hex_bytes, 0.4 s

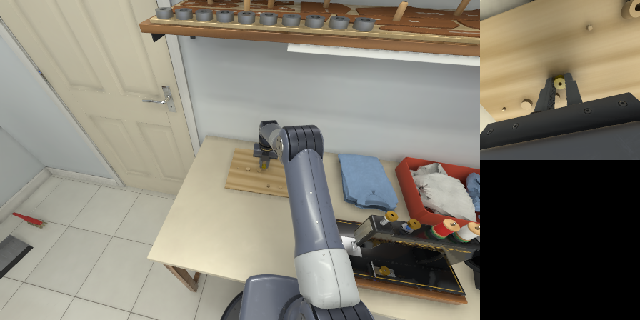R 118 742 631, 0 100 0, 99 0 -16, 19. Base. Camera 766, 0 75 67, 100 0 0

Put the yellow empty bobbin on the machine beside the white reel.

6CF9F35E2800800800DB8800800800
